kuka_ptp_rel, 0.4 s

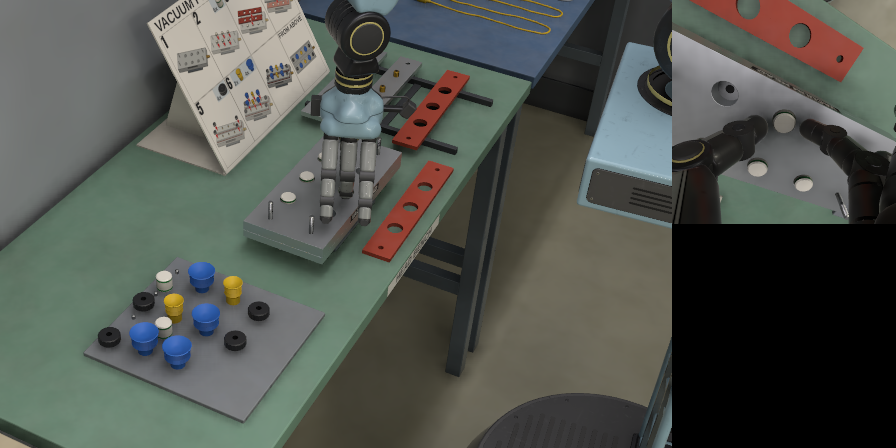R joints 8 41 18 127 -35 17 -69, 556 75 84, -1 3 -100, -32 95 3, 31, tips 0 -29 175, 30 110 168, 0 26 177, -30 108 170. Torso joints 661. Base. Camera 105 1472 1144, 25 -75 -62, -93 -35 5

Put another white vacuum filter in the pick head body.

PTP_REL {A1 1.35, A2 -1.79, A3 1.79, A4 0.35, A5 1.16, A6 1.76, A7 -0.46}
GRIP(33.7)
SET_index({index_x 0.0, index_y 9.4, index_z -7.3})
SET_ring({ring_x 0.0, ring_y 10.6, ring_z -7.8})
